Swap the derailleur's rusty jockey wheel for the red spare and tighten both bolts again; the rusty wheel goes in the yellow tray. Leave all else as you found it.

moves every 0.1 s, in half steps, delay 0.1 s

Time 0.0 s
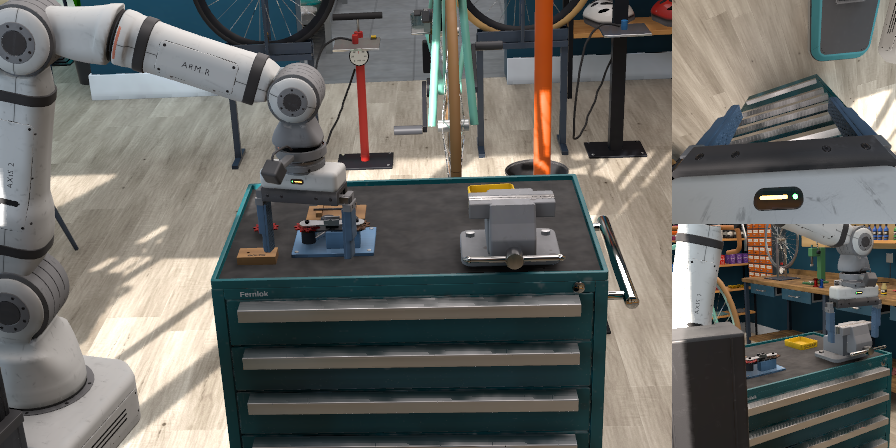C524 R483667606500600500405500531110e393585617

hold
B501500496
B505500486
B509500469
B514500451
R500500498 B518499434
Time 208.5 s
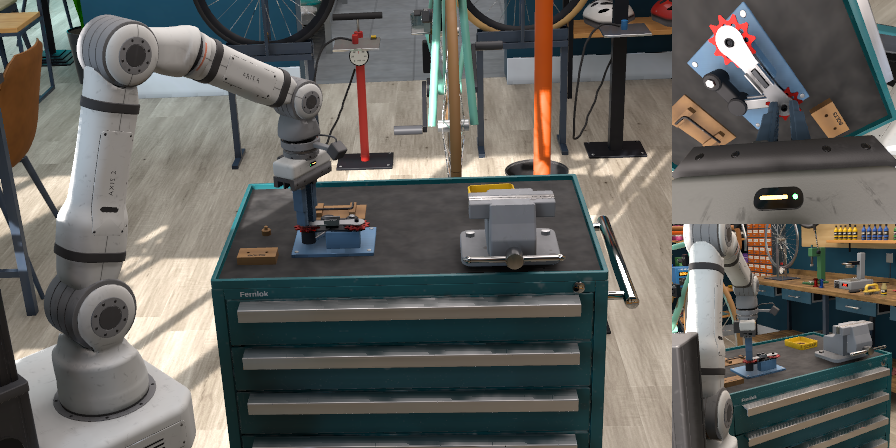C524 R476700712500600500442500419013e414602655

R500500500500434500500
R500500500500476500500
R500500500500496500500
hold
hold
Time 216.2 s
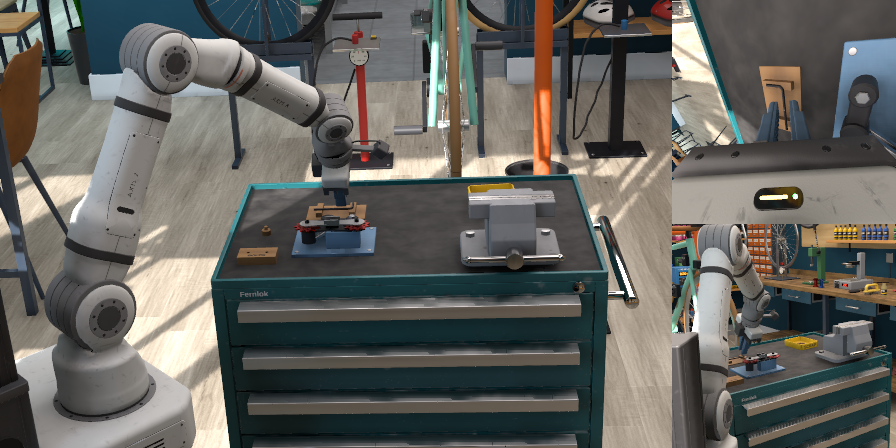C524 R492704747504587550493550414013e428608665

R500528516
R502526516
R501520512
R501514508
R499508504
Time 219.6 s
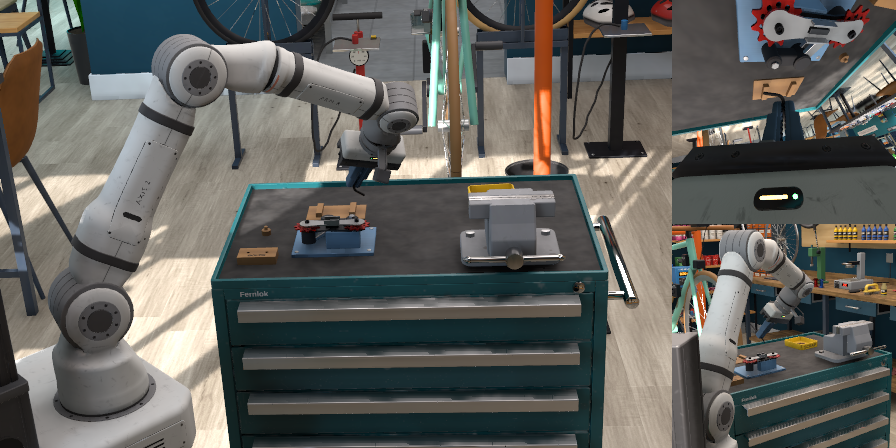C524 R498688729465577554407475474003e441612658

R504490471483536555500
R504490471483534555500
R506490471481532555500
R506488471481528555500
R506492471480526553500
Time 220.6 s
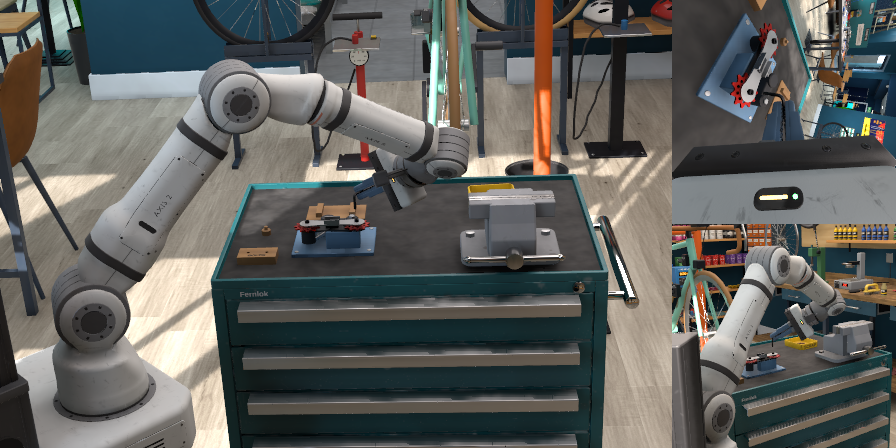C524 R501688715436549559464413533003e457622655

hold
hold
hold
R502504500
R502510502
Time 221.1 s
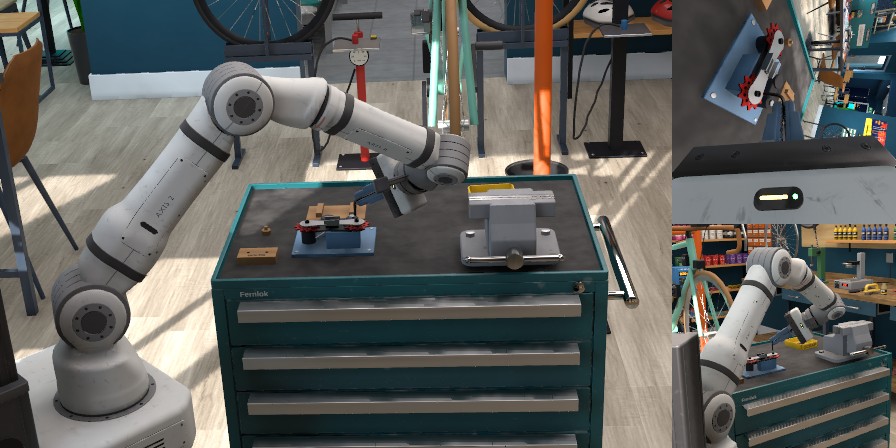C524 R501691715436550559463413534003e457623655

R502512502
R500510500500502500500
R502506498500514500500
R503504496500526500500
R503504496500532498500
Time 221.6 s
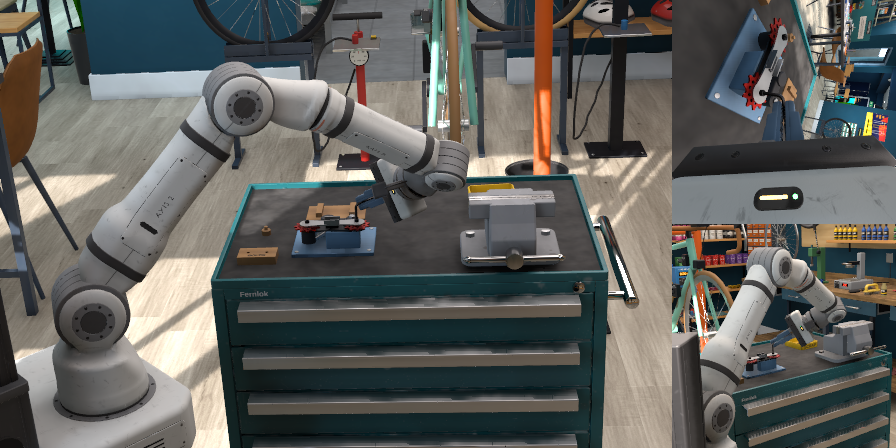C524 R502693715440550563466413536003e458623655

R503500496500532498500
R502498498500520500500
hold
hold
R502500498500514500500
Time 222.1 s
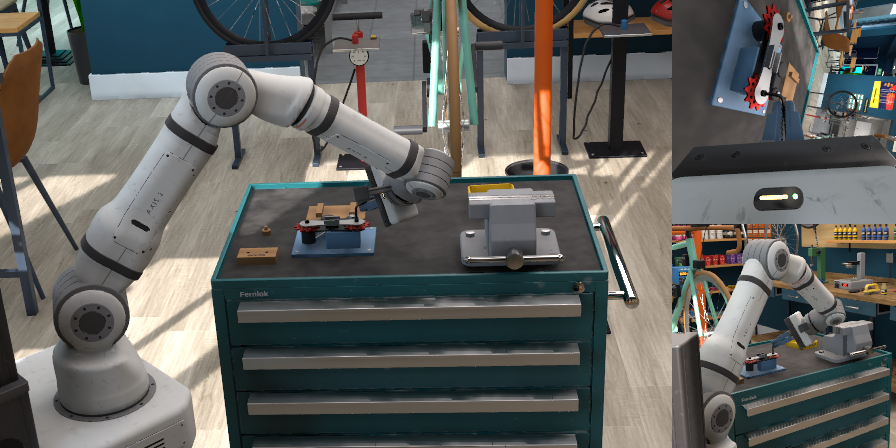C524 R502693714453550573472413541003e452618651

R503500496500526500500
R503500496500532500500
R503500496500530500500
R503500496498530500500
R501500496498532500500
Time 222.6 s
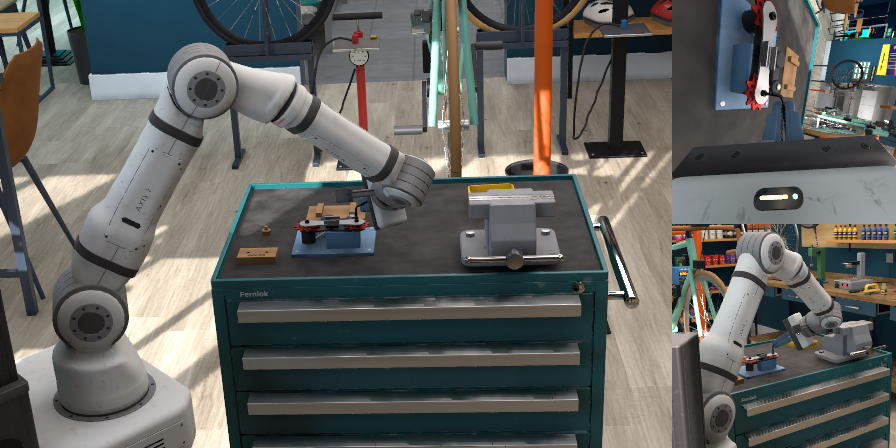C524 R503693713471549582483413546003e446613648

R501500494500532500500
R501500494500530500500
R501500496500530502500
R501500496500530502500
R500500496500530500500
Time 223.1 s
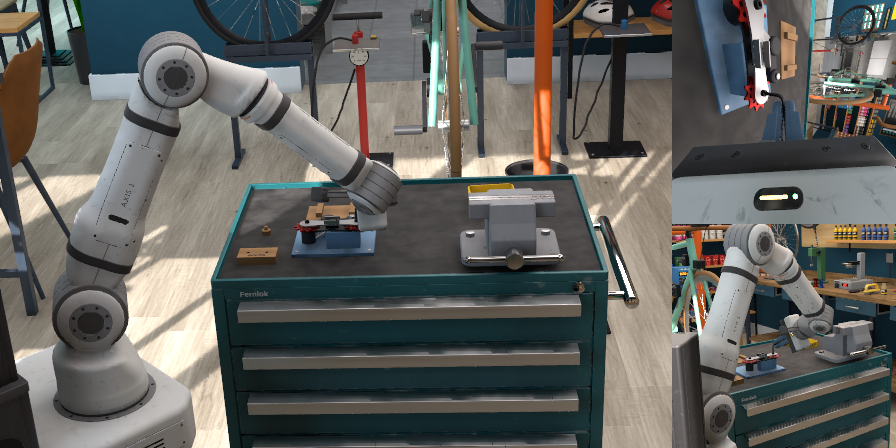C524 R504693712494549587495413549003e436608645

R500500496498530500500
R500500496498520502500
hold
hold
R498500502500484500500
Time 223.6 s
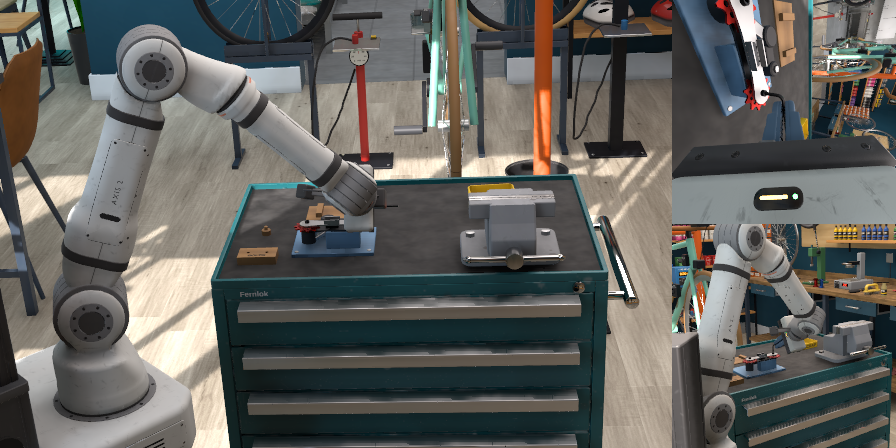C524 R504693711511550586505413549003e428604644

R497498504500472500500
R499492504500476502500
R496486502500488500500
R490480501494490497500
R482480504489482495500
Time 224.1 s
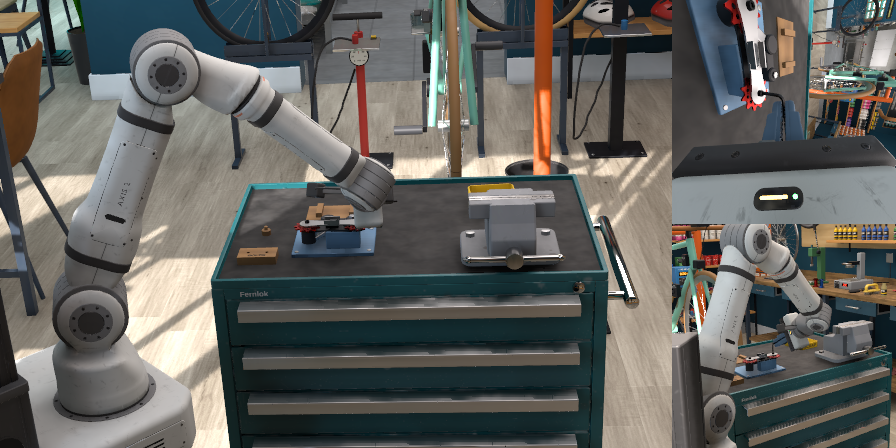C524 R504692712498550587498413550003e433606645

R471486508483464494500
R461498509479448493500
R455504510479438495500
R453502510484434498500
R451500510490432503500
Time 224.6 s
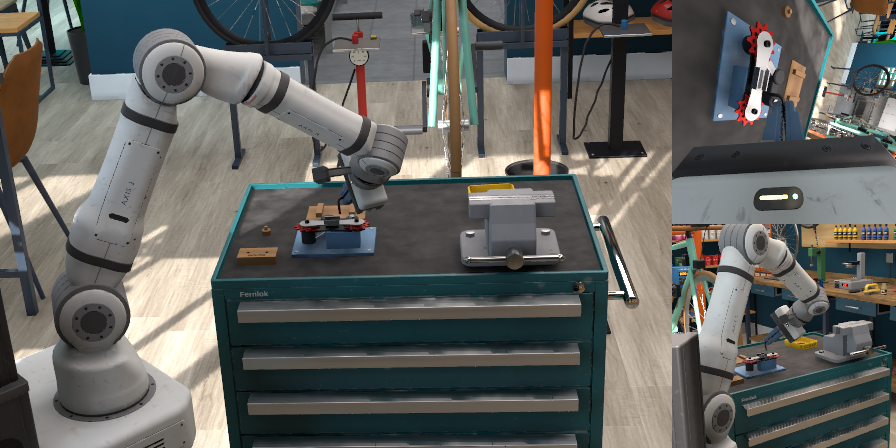C524 R494690714468564570470423557003e434607648

R453498508497432506500
R453496508503434512500
R453494508508436515500
R457494507512442519500
R465496506512450519500
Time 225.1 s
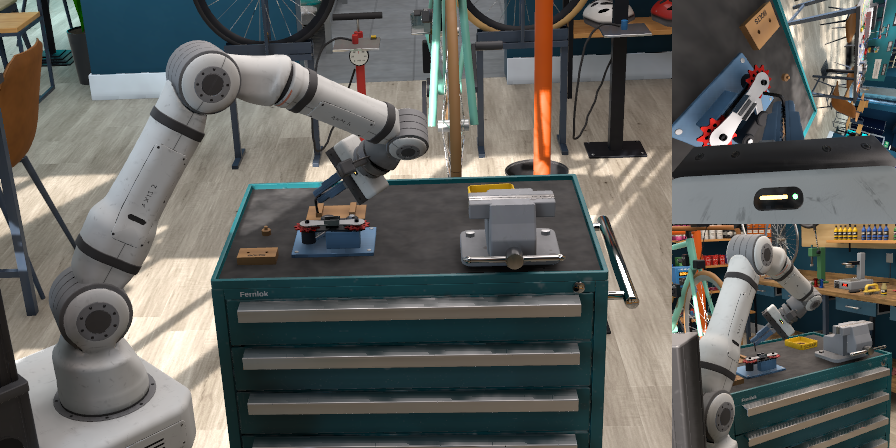C524 R483689716432561542450420534003e445615658

R476504505510468515500
R486512504507484509500
R494512501502494504500
R498506498
R500500500500500500500
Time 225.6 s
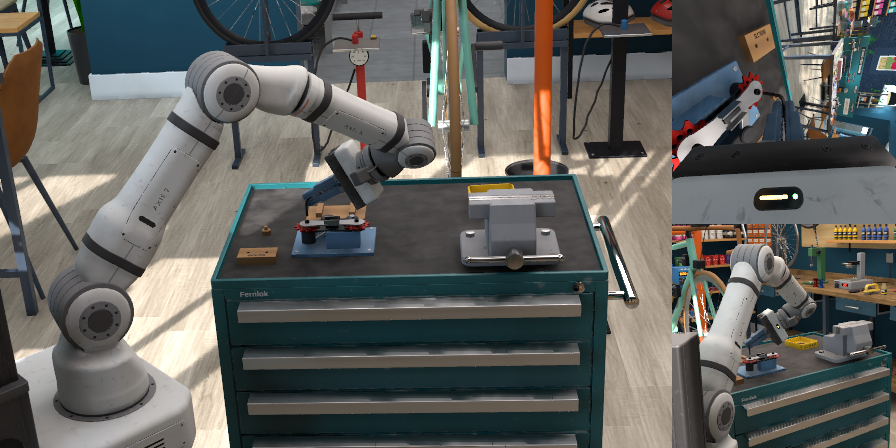C524 R477691717417550525452413515003e451621664

hold
R500500500
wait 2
R498504500
R498510500
R498514500
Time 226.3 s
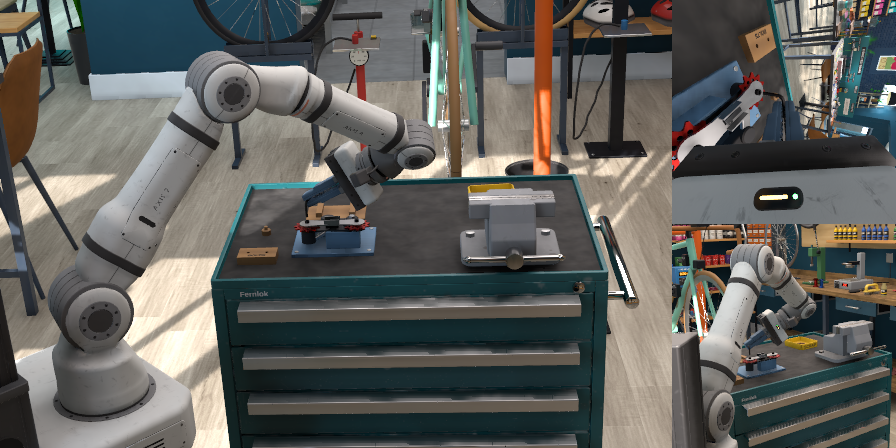C524 R477691717417550526453413514003e451621664

R500512500500502500500
R502506500500514500500
R504502500500526500500
R506500497500532500500
R506500497500530498500
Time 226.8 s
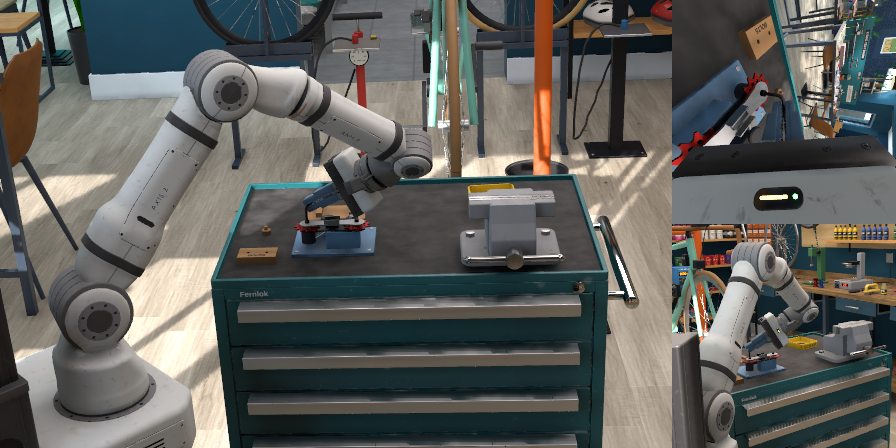C524 R477693717421549536455413520003e450620663

R504500498500520498500
hold
hold
R502498498500512500500
R504498498500526500500
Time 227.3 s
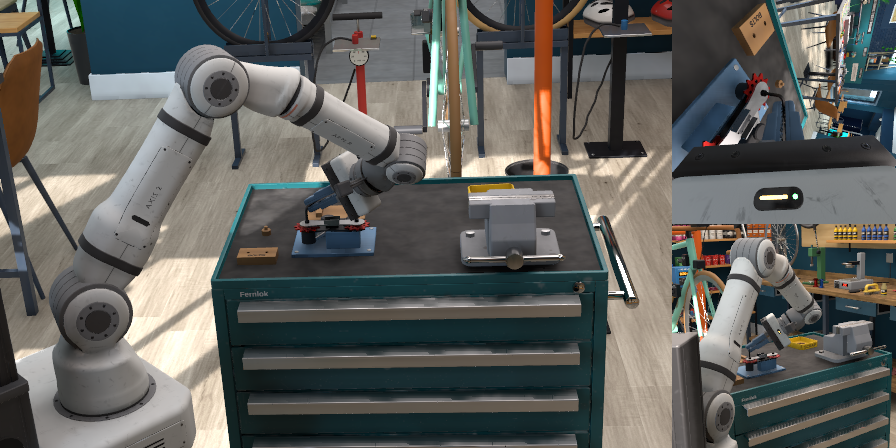C524 R478694717426550545457413525003e448617659

R506498497500532500500
R506498497500532500500
R503498496500532500500
R503498496500532500500
R503500496500530502500
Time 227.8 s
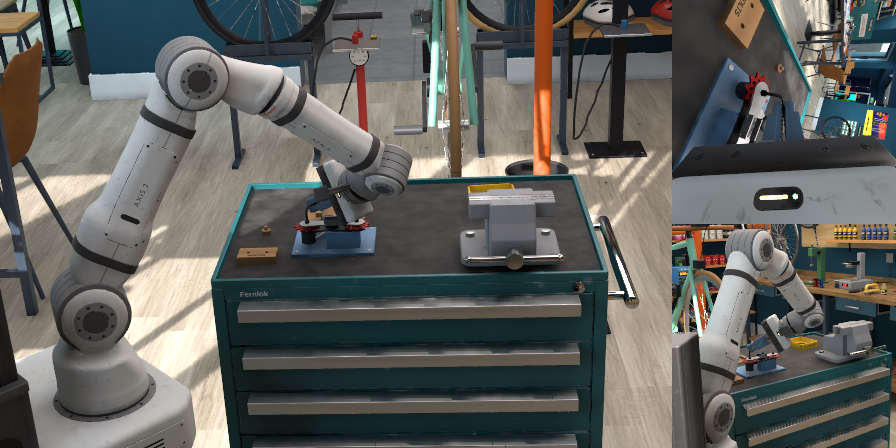C524 R479693716443550566466413536003e441611653

R503500496498530502500
R503500496498530500500
R501500496498530500500
R501500496500532500500
R501500496500530502500
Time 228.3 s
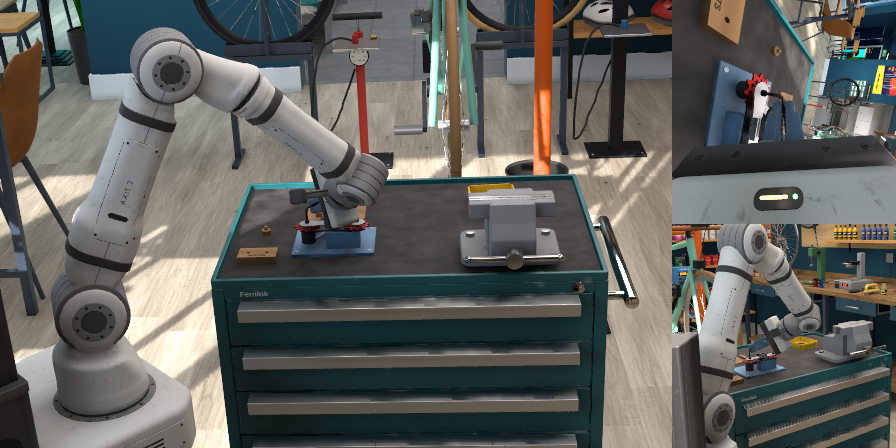C524 R480693715464550579478413544003e433607648

R500500496498518502500
R500500498498506502500
hold
hold
R496498502500484500500
R494498503500472500500
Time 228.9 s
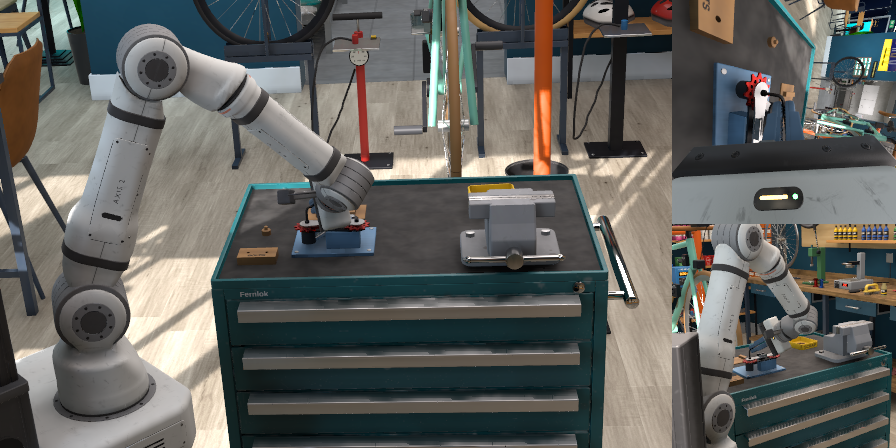C524 R481693715472549582483413546003e428605646

R496492502498478502500
R498484500500490500500
R500470502501494492500
R505466505502490484500
R506478513504480467500
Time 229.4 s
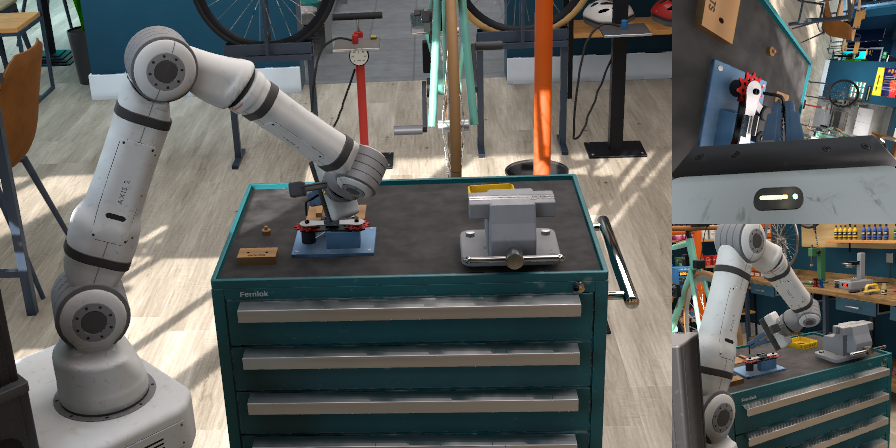C524 R480689716462551577473414543003e431606648

R509496521506472453500
R513506525509466446500
R513508525509462444500
R511508525507460443500
R511508525507460443500
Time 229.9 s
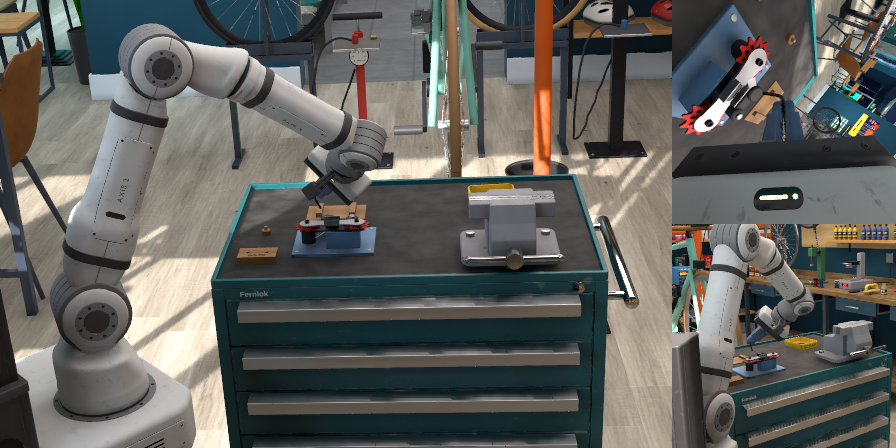C524 R483689721465562570429434523003e429605650

R511506525507458445500
R511506525508458447500
R511506527506456449500
R511506527506456449500
R513508527506454449500
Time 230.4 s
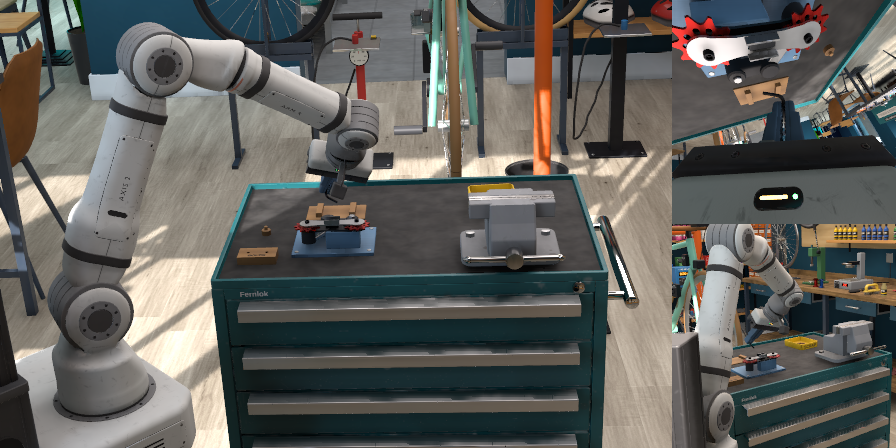C524 R486691728473573562404476486003e428605653

R511506527506454449500
R509506527504452449500
R509504527504452451500
R509504527504452451500
R511506527502450451500
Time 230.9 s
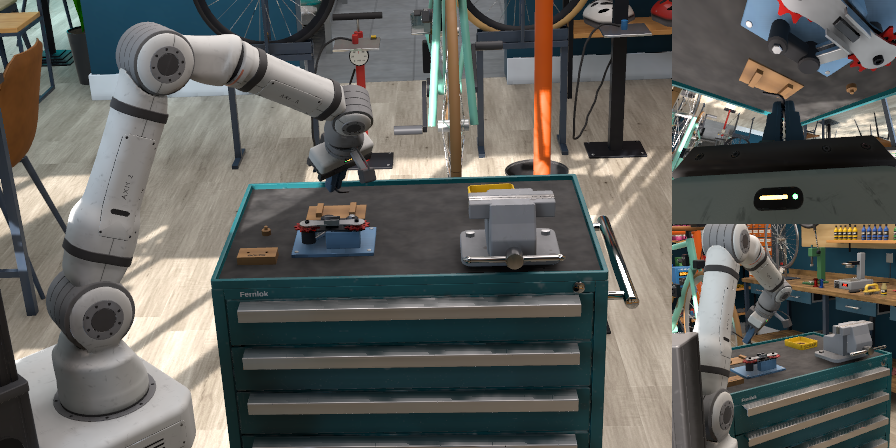C524 R489692736483581556419520445003e428606657

R509504527500450452500
R510506529500450454500
R510508529501448456500
R510512531501450458500
R508532535500458464500
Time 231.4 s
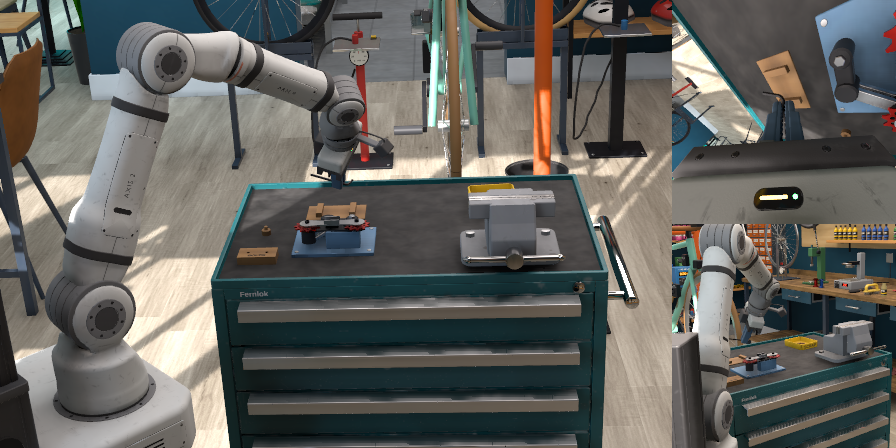C524 R491694743493586551467546418003e427607661

R502548536499470472500
R501548528500484486500
R500534516
R500518504
R500506502500500500500
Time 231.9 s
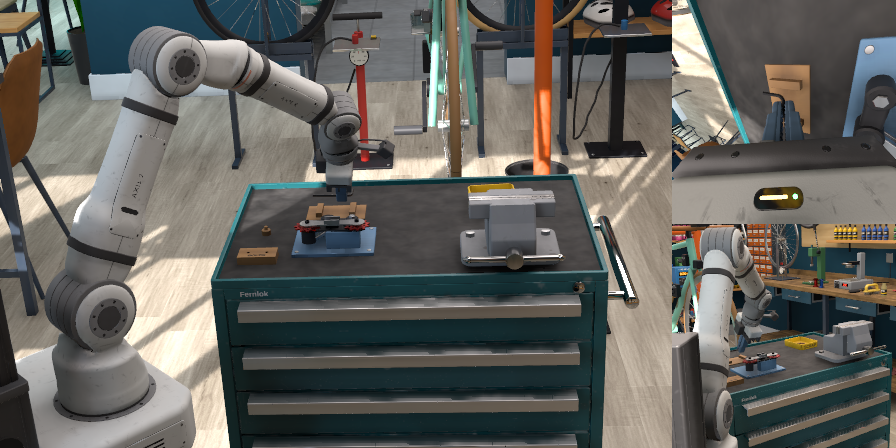C524 R492704750498586550491550414003e430610667

R500500500
hold
hold
R498514502
R499528504
R500532504
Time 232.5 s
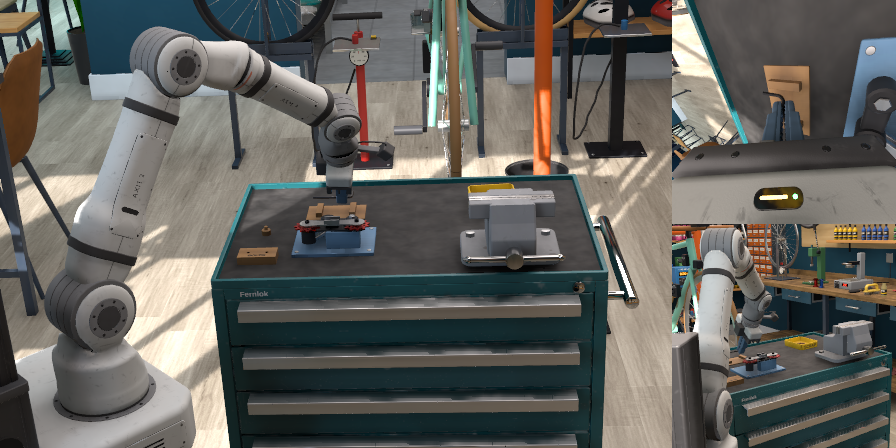C524 R492706750498586550491550414003e431611668

R500524502
R498512500
hold
R500500500
hold
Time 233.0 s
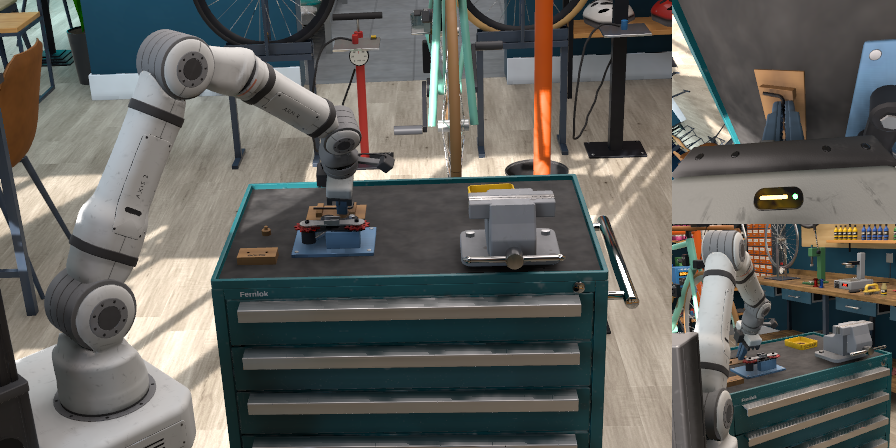C524 R492711751498586550491550414003e433612670

R500500500500500500510
R500500500500500500509
hold
hold
R500496498
R501482490
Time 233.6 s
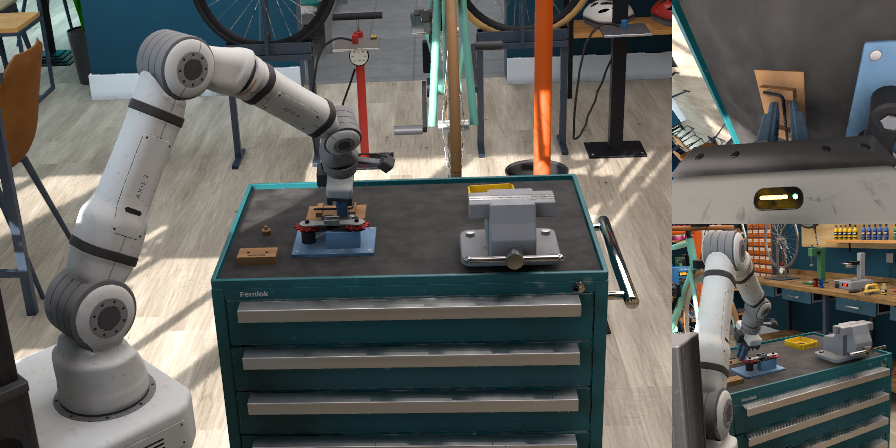C524 R492711751498586550491550414012e433612670

R500466480
R499464478
R500472482
R501484492
hold
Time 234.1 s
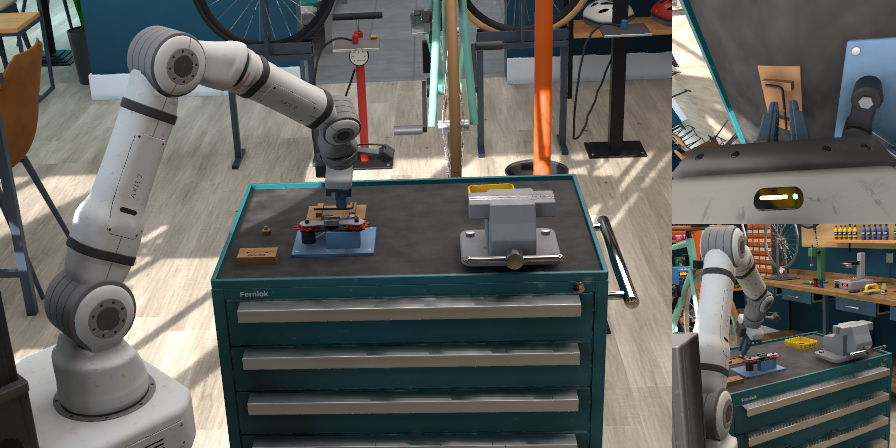C524 R492704747498586550491550414012e430609666

hold
hold
R501478492500500500540
R500454484500500500540
R501428474500500498540
R500416468500500500540
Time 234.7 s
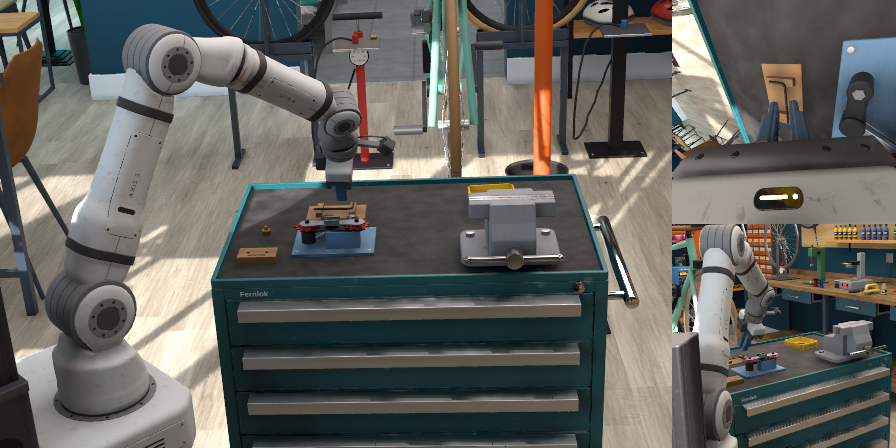C524 R492699745498586550491550414013e428608663

R500414470500500500540
R501424472500500500539
R502444480
R501464488
R499484494
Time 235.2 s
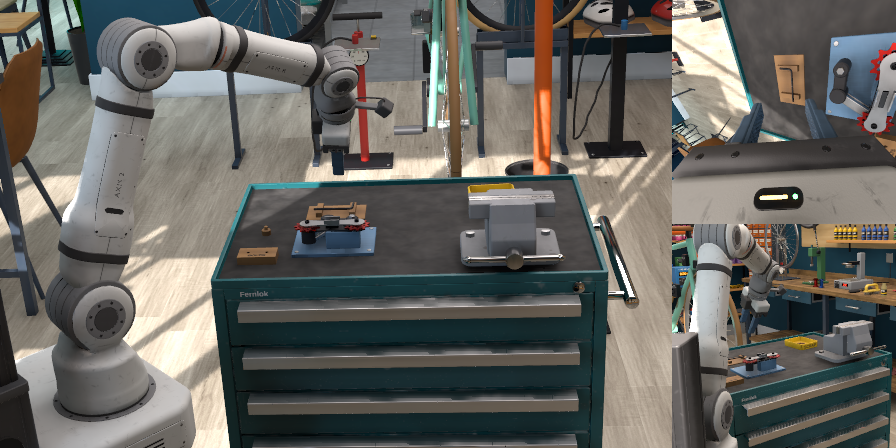C524 R492679738498586550491550414058e421604656

R500494498
hold
hold
hold
hold
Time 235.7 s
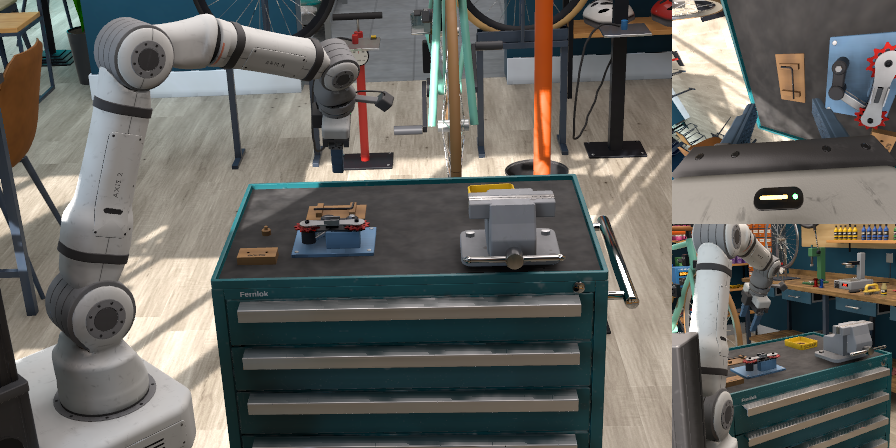C524 R493677737498586550491550414070e420603655

hold
hold
hold
hold
hold
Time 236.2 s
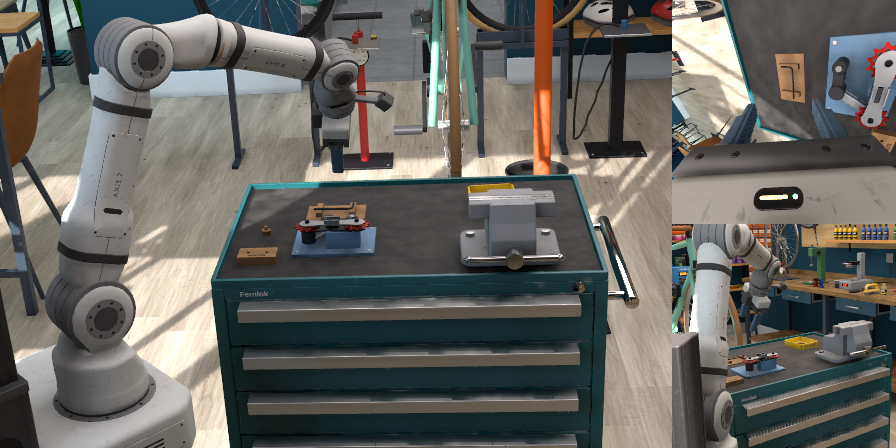C524 R492677737498586550491550414070e420603655

done
